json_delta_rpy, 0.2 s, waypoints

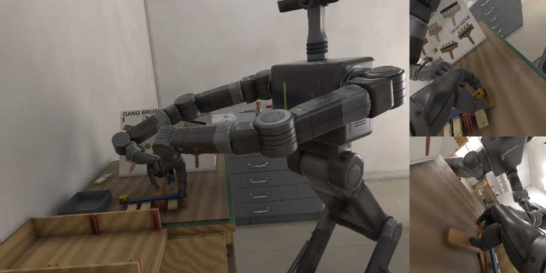R 461 -311 46, 1 47 -88, -72 61 32, 19, tips 14 23 124, 15 71 125, 6 43 74, -10 40 66, -21 39 60. L 445 -183 63, 0 0 -100, 48 87 0, 31, tips 15 -24 125, 24 -69 126, 6 -70 125, -10 -40 66, -22 -39 60. Base. Camera 822 660 473, -48 -84 -25, -85 52 -10

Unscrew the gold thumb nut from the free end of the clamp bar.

{"right": {"position": {"x": -0.3, "y": 0.3, "z": -4.7}, "rotation": {"roll": 0.3, "pitch": 1.0, "yaw": 0.0}, "grip": 0.30, "thumb": {"thumb_x": 4.1, "thumb_y": -11.1, "thumb_z": 0.7}, "index": {"index_x": 0.7, "index_y": 0.2, "index_z": 0.1}, "middle": {"middle_x": -0.1, "middle_y": -0.6, "middle_z": -0.2}, "ring": {"ring_x": -0.8, "ring_y": 0.1, "ring_z": 0.1}, "little": {"little_x": 0.2, "little_y": 0.0, "little_z": 0.1}}, "left": {"position": {"x": 0.9, "y": 0.0, "z": -0.2}, "rotation": {"roll": 0.0, "pitch": -0.1, "yaw": 0.6}, "grip": 0.07, "thumb": {"thumb_x": 0.0, "thumb_y": -3.9, "thumb_z": 0.0}, "index": {"index_x": 0.0, "index_y": 8.7, "index_z": 0.0}, "middle": {"middle_x": 0.0, "middle_y": 7.3, "middle_z": 0.0}, "ring": {"ring_x": 0.0, "ring_y": 0.0, "ring_z": -0.8}, "little": {"little_x": 0.2, "little_y": 0.0, "little_z": 0.1}}, "base": {"forward": 0.1, "left": 0.5, "turn_left": 0.0}}
